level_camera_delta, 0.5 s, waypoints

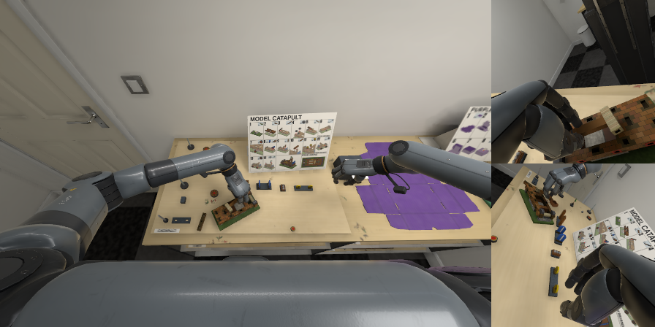R 390 590 312, 0 100 1, -91 0 42, 19, tips 17 29 124, 25 64 125, 6 65 125, -13 40 67. L -32 666 271, 0 100 -4, -69 3 72, 7, tips 16 -35 123, 24 -58 125, 6 -59 124, -14 -43 56. Base. Head 0 56. Camera 773, 0 83 56, 100 0 0

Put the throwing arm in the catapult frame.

R500500500500500500499t500500500i500500500m500500500r500500500 L521512497500523501493t503482493i499511496m500508496r500500500 B500500500
